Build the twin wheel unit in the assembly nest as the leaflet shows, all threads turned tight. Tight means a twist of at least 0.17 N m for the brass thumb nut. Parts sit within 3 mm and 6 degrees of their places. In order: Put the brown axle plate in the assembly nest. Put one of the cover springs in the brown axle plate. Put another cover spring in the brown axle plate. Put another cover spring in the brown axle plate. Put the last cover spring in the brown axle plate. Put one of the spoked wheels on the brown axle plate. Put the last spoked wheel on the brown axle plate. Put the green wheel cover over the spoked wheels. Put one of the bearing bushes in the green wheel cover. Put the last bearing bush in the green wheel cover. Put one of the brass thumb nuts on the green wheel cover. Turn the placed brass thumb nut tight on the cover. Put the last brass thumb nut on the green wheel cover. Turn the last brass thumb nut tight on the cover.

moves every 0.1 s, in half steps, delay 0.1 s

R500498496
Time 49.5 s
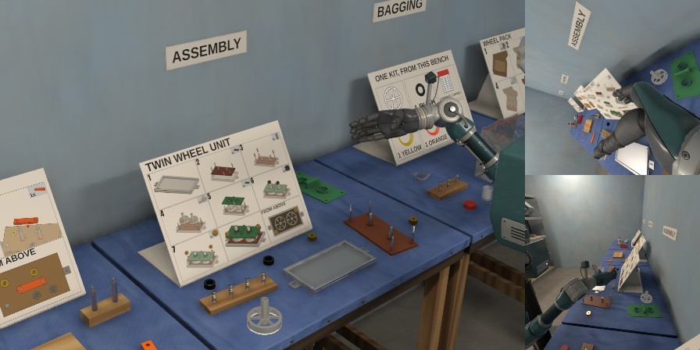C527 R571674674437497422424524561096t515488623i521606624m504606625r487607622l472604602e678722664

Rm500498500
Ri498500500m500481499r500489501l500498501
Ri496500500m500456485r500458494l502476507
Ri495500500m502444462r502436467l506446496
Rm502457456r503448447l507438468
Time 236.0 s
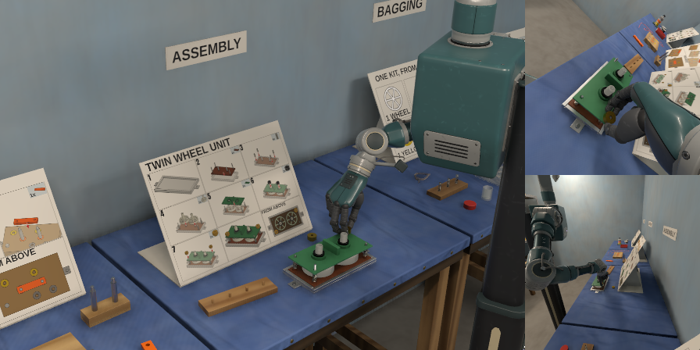C527 R552726636498600500436499423020t512530624i524564626m506565626r490540563l479539556e642658669

R498500498500420500500t500497500i500503500m500502500
R500500498500418500500t500497500i500503500m500503500
R500498496500418500500t500498500r500500501l500500501
R502498496500424500500t502499500r500500502l500500502
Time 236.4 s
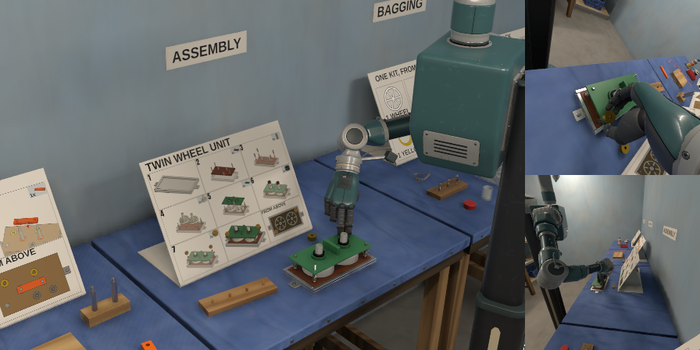C527 R551727636498600500480500402025t512527624i524567625m506567625r490540563l479539556e632661671

R500498496500452498500m500501500
R500500498500482498500i499501500r500500502l500500502
Rt501499500
hold
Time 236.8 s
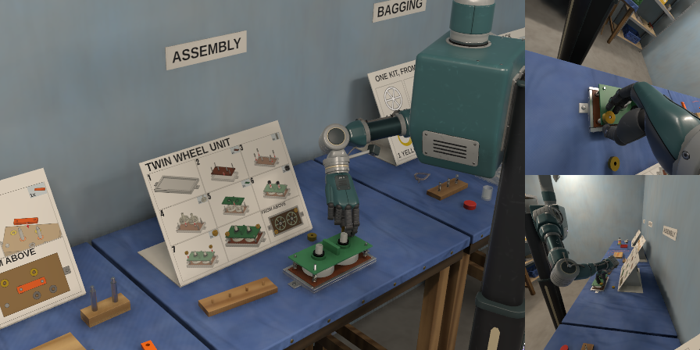C527 R551727636498600499517500401027t514526624i524568625m506568625r490540565l479539558e622663672

hold
R500498496
Rt501504500i500495500m500495500
R500500496
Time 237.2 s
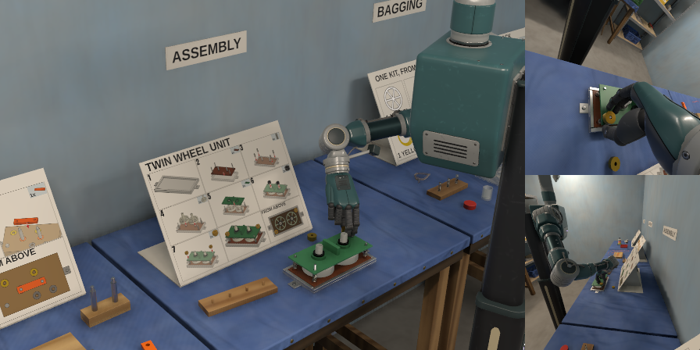C527 R551726636498600499517500401028t514525624i523568625m506568625r490540566l479539559e622663672

R502502496500502500500i500495500m500495500
Rt500503501i500494500m500495500
Rt500499500i500494500m500495500
R500498498500502500500t500501500i500499500m500499500
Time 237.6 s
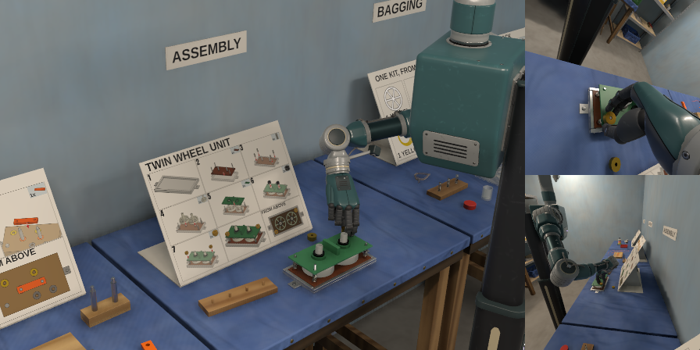C527 R551727635498600499516500401020t515527625i524563626m506563626r490540566l479539559e623663672

R500500498500514500500t501513496i499495498m500495497r500500499l500500499
R500502500500536500500t503525492i498491496m499491495r500500497l501500497
R500500498500550500500t504530488i498486494m499486493
R500500498502554500500t504528489m499487494r500500497
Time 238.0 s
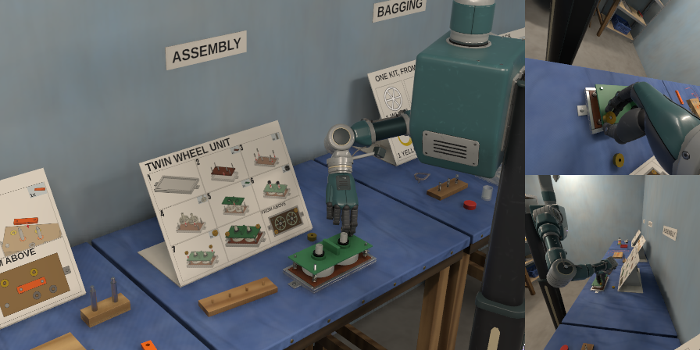C527 R551727636499600499498499400017t514530624i524561625m506562625r490540564l479539557e626662672

R500498496502554502500t505528490i498485495m500486494r500500497l501501497
R500498496500554502500i497486495e551490490
R500498498500556500500t508528489m499485493r500500497
R500498498500556500500t510528489r500500497l500500498
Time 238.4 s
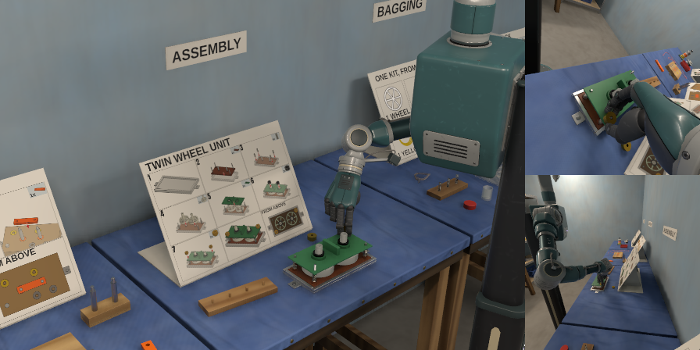C527 R552727636498600500459499409015t510531624i525559625m507562625r490540561l479540554e636660670

R500500498500542502500
R500498498500520502500
R498498498t512528489r500501498l500501499
hold
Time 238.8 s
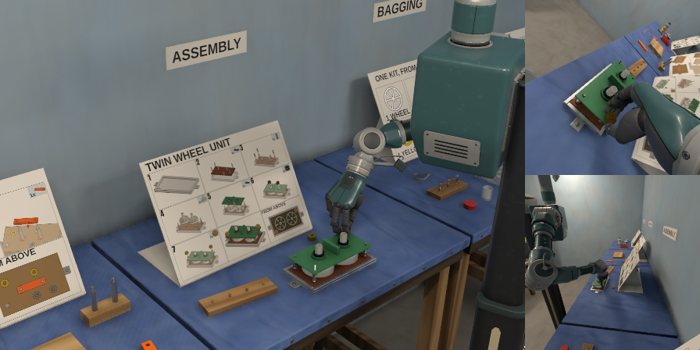C527 R552727636498600500438498421015t510531623i524559625m505562625r491540558l479540553e643659669

hold
Rt506515496i498493498m500492497
Rt499500500i500499500m500500501r500499501l500499501
Rt499499500i500501500m500501500
Rt499499500i500501500m500502500
Rt500499499i500502499m500502499
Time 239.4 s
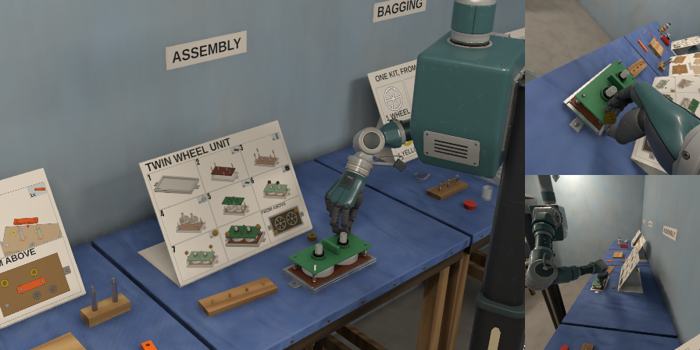C527 R551727636498600500438498421019t510528624i525561625m505563626r491540558l479540553e643659669

Rt500498500i500503500m500503500
Rt502494500i500508500m500506500r500500502l500500502
Rt504495500i499508500m501505500r499501505
Rt504497500i499505500l500500504
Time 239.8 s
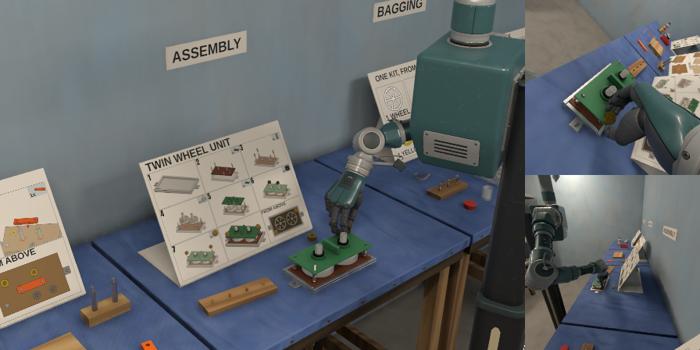C527 R551727636498600500438498421027t511525624i525567625m505568625r491540559l478540554e643659669

Rr500500503
Rr500500502l500500503
R502498496t501501501r500500502
Rr500500502l500500502
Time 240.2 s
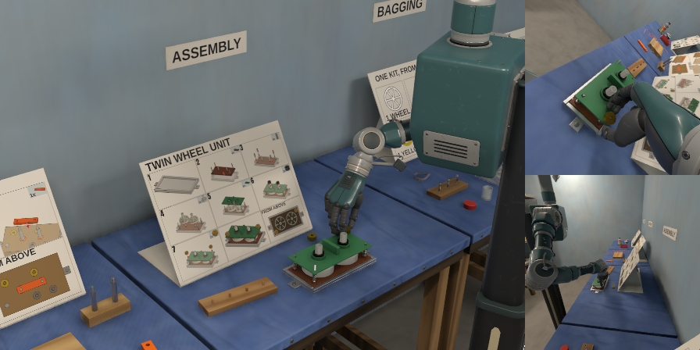C527 R551727636498600500438498421032t514523624i524570625m506570625r490540564l478539557e643659669

Rr500500502
Rl501500501
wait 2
R500500498502454500500t500501500i500499500m500499500
R500500498502408500500
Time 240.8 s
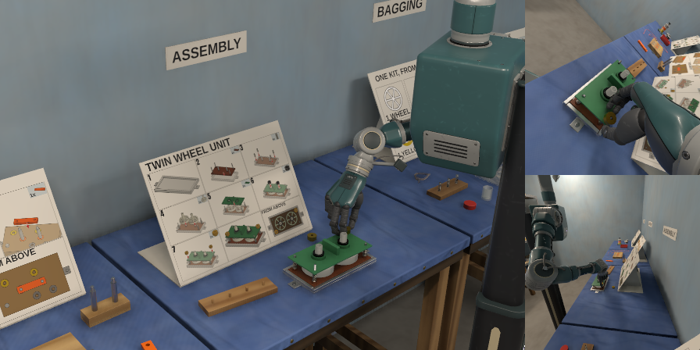C527 R552727636498600500438498421031t515524625i524570625m506570625r490540566l479539559e643658669

R496498500500390500500i500499500
R498498498500394498500
R500498498500432498500m501500500
R502498496500474500500
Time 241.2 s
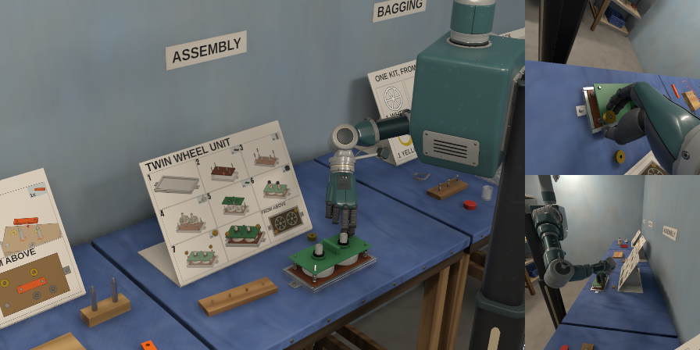C527 R551727636498600500506500400029t515525625i524569625m506568625r490540566l479540559e625662672

hold
hold
Rt500504500i500498500m500497500
Rt500506500i500496500m500495500
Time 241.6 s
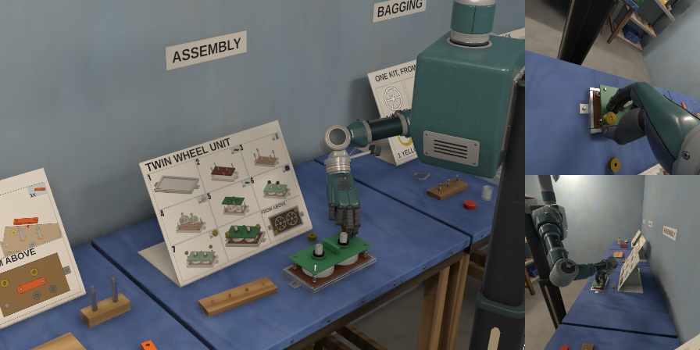C527 R552727635498600499517500401029t515525625i524569625m507568625r490540566l479540559e623663672

R498500498500502498500t500506500i500496500
Rt500506500i500496500m500495500
R500500496500502500500t500500499i500496500m499500500
R502500496500506500500i500496500
